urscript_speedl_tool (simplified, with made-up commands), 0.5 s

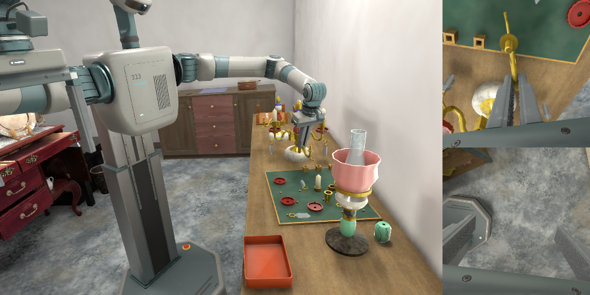R -299 153 391, 0 100 0, -61 0 -79, 128. L 320 454 1089, -8 95 29, -95 1 -30, 9. Base. Camera 594, -3 37 93, 100 9 0

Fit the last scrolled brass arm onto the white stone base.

right: speedl(in_tool([0.000, -0.001, 0.000, 0.00, 0.00, 0.00]), a=5)
right: rq_move(0)
left: speedl(in_tool([-0.218, -0.012, -0.097, -0.08, 0.20, -0.18]), a=5)
left: rq_move(255)
set_base([0.000, 0.000, 0.000])
